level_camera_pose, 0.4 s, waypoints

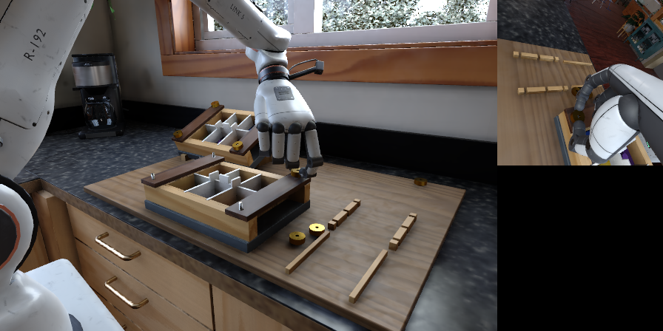R 87 244 635, 1 100 0, 16 0 -99, 6, tips 22 46 155, 34 86 157, 9 62 93, -14 58 83, -30 58 75. Base. Camera 334, -1 33 94, 100 3 0
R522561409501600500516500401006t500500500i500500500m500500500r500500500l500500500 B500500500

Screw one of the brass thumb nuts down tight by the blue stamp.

R523562410500600500436500423000t506522489i496479488m500502497r500502497l500501498
